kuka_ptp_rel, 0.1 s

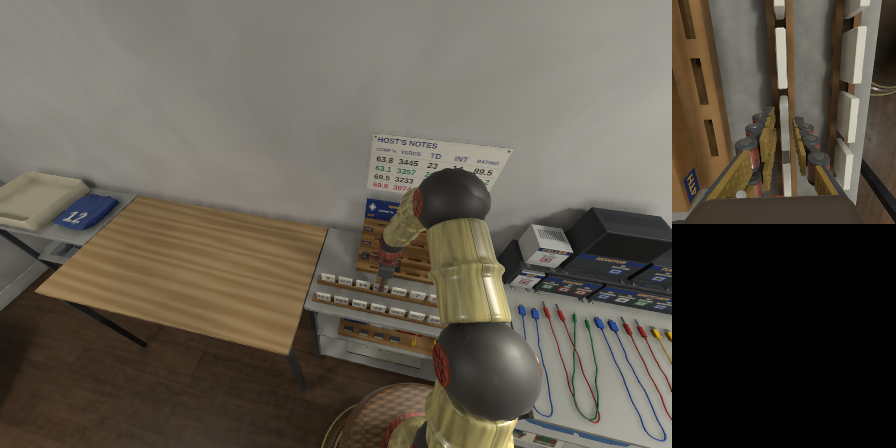R joints 4 25 36 95 0 25 103, 555 -35 70, -1 0 -100, -96 29 0, 19. Torso joints 281. Base. Camera 60 185 991, 67 -5 -74, -8 -100 0

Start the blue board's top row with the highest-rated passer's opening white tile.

PTP_REL {A1 0.02, A2 0.13, A3 0.07, A4 -0.07, A5 0.00, A6 -0.13, A7 -0.01}
